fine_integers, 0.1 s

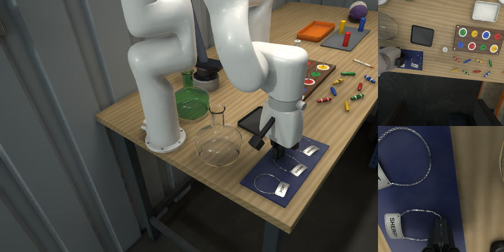R 384 -244 31, 0 0 -100, -96 29 0, 1. L 391 -11 401, 0 0 -100, 0 100 0, 89. Camera 568 -834 584, -50 62 -61, 82 57 -9
38416,-24364,3053,-18713,25230,3,57,39147,-1074,40079,11,31414,-1,8900

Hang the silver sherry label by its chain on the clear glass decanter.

38610,-24521,4279,-18698,25255,-32,0,39147,-1073,40081,10,31414,0,8900
